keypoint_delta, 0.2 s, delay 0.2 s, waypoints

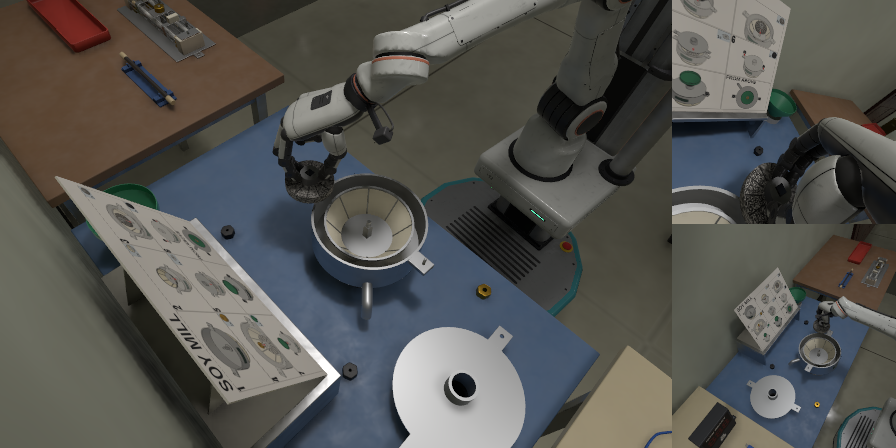R -25 675 584, -2 100 -1, -99 -2 10, 28, tips 21 42 176, 33 92 178, 8 91 178, -14 61 80, -31 59 72. Base. Camera 888, 3 83 56, 100 -4 0

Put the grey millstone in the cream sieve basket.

R547483480490500502520502501t502525492i498486496m500488495r500500500l501499501 B500500500
